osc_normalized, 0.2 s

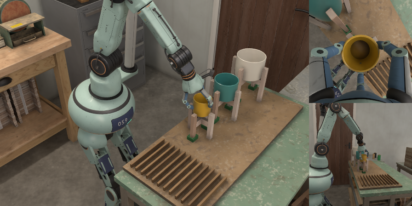R 405 154 198, 27 31 -91, 41 -89 -18, 77, tips 0 -46 146, 40 24 146, -39 23 146. Base. Camera 1064 -888 1118, -53 59 -61, 75 66 -1

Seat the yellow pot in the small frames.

[0.001, 0.001, -0.102, 0.000, 0.000, 0.000, 0.13, 0.000, 0.000, 0.000, 0.000, 0.000, 0.000, 0.000, 0.000, 0.000, 0.000, 0.000, 0.000]
